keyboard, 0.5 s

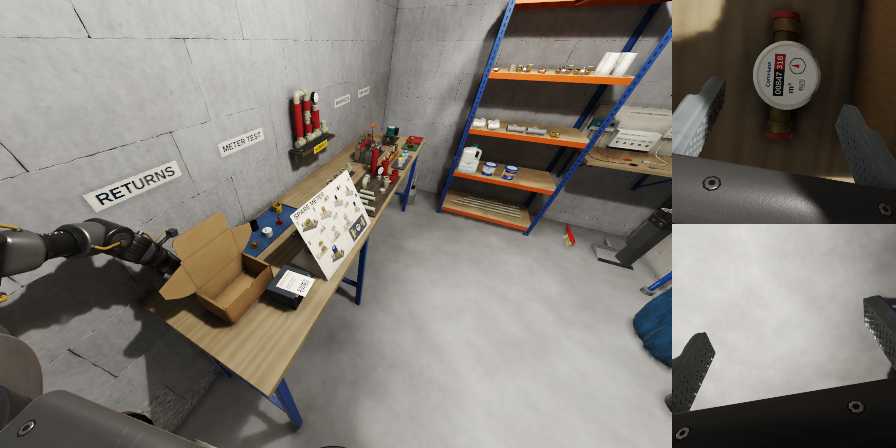R 523 265 230, 0 100 0, -97 0 25, 110. L -521 630 515, 24 91 35, 82 0 -57, 82. Base. Head 14 39. Camera 733, 0 63 78, 100 0 0

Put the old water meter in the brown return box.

L> d7 f22 w9
